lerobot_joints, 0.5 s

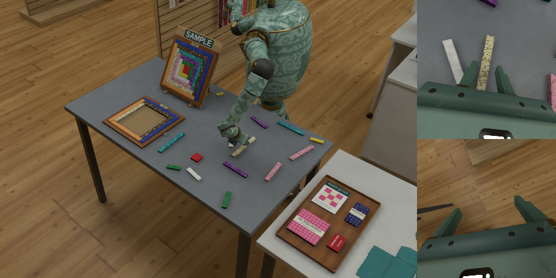R joints 60 -5 56 100 96 129 91, 492 -516 154, 33 -19 -93, -43 -90 3, 110. L joints 66 125 -124 99 151 -77 38, -22 512 50, -17 -59 -79, -96 27 0, 38. Torso joints 333. Base. Camera -471 1832 1313, 32 -67 -67, -90 -43 0
{"right_j1.pos": 60.3, "right_j2.pos": -5.2, "right_j3.pos": 55.7, "right_j4.pos": 99.8, "right_j5.pos": 95.7, "right_j6.pos": 129.4, "right_j7.pos": 91.2, "right_grip.pos": 100, "left_j1.pos": 65.9, "left_j2.pos": 124.7, "left_j3.pos": -124.3, "left_j4.pos": 98.9, "left_j5.pos": 151.3, "left_j6.pos": -76.6, "left_j7.pos": 38.2, "left_grip.pos": 35, "t1.pos": 333.0, "forward.pos": 0.0, "left.pos": 0.0, "turn_left.pos": 0.0}

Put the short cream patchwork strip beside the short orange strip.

{"right_j1.pos": 60.3, "right_j2.pos": -5.2, "right_j3.pos": 55.7, "right_j4.pos": 99.8, "right_j5.pos": 95.7, "right_j6.pos": 129.4, "right_j7.pos": 91.2, "right_grip.pos": 100, "left_j1.pos": 69.3, "left_j2.pos": 121.1, "left_j3.pos": -129.7, "left_j4.pos": 96.0, "left_j5.pos": 150.9, "left_j6.pos": -73.1, "left_j7.pos": 35.9, "left_grip.pos": 35, "t1.pos": 333.0, "forward.pos": 0.0, "left.pos": 0.0, "turn_left.pos": 0.0}
